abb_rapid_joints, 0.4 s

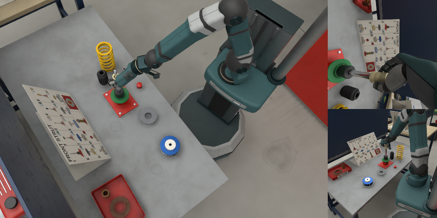R joints 42 14 126 -13 -54, 447 -375 239, -2 -64 -76, 100 -3 0, 27, tips 15 24 125, 21 66 126, 4 65 125. Torso joints 576. Base. Camera 825 138 1372, -33 -21 -92, -64 77 6
MoveAbsJ [42.1,14.3,126.5,-13.2,-54.4], vmax, fine, tool0;
g_MoveTo 26.6;
Set_thumb [15.3,24.0,124.6];
Set_index [21.1,66.2,125.9];
Set_middle [3.9,65.1,125.5];
Set_torso [575.8];
Set_base [0.0,0.0,0.0];

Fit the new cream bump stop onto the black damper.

MoveAbsJ [42.2,25.8,127.7,-25.9,-54.5], vmax, fine, tool0;
g_MoveTo 11.6;
Set_thumb [16.9,40.3,120.6];
Set_index [20.5,54.5,122.6];
Set_middle [4.3,59.9,123.3];
Set_base [-0.1,0.0,0.0];
